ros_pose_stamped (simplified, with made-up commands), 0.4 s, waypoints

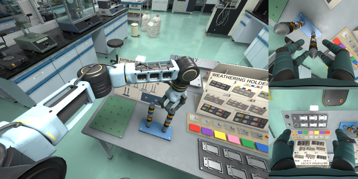R 360 -427 432, 0 0 -100, 0 100 0, 112, tips 19 -66 131, 19 66 131, -19 66 131, -19 -66 131. L 480 -42 242, 0 0 -100, 68 -73 0, 46, tips 19 31 131, 19 -31 131, -19 -18 132, -19 18 132. Base. Head 19 46. Camera 130 23 684, 66 23 -72, 32 -95 0
right_pose: {position: {x: 0.3597, y: -0.4274, z: 0.4320}, orientation: {x: 0.000, y: -1.000, z: -0.001, w: 0.001}}
right_gripper: {position: 0.1117}
right_thumb: {thumb_x: 0.0186, thumb_y: -0.0659, thumb_z: 0.1312}
right_index: {index_x: 0.0186, index_y: 0.0657, index_z: 0.1312}
right_middle: {middle_x: -0.0186, middle_y: 0.0657, middle_z: 0.1312}
right_ring: {ring_x: -0.0186, ring_y: -0.0657, ring_z: 0.1312}
left_pose: {position: {x: 0.4799, y: -0.0418, z: 0.2419}, orientation: {x: -0.931, y: -0.365, z: 0.001, w: 0.001}}
left_gripper: {position: 0.0456}
left_thumb: {thumb_x: 0.0186, thumb_y: 0.0310, thumb_z: 0.1314}
left_index: {index_x: 0.0186, index_y: -0.0309, index_z: 0.1310}
left_middle: {middle_x: -0.0186, middle_y: -0.0179, middle_z: 0.1317}
left_ring: {ring_x: -0.0186, ring_y: 0.0182, ring_z: 0.1316}
base: {forward: 0.0000, left: 0.0000, turn_left: 0.000}
head: {pan: 0.329, tilt: 0.801}

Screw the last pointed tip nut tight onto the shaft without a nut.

right_pose: {position: {x: 0.3595, y: -0.4272, z: 0.4320}, orientation: {x: 0.000, y: -1.000, z: -0.001, w: 0.001}}
left_pose: {position: {x: 0.4811, y: -0.0437, z: 0.2423}, orientation: {x: -0.953, y: -0.304, z: 0.002, w: -0.001}}
left_gripper: {position: 0.0452}
left_thumb: {thumb_x: 0.0186, thumb_y: 0.0308, thumb_z: 0.1314}
left_index: {index_x: 0.0186, index_y: -0.0304, index_z: 0.1310}
left_middle: {middle_x: -0.0186, middle_y: -0.0048, middle_z: 0.1271}
left_ring: {ring_x: -0.0186, ring_y: 0.0055, ring_z: 0.1272}
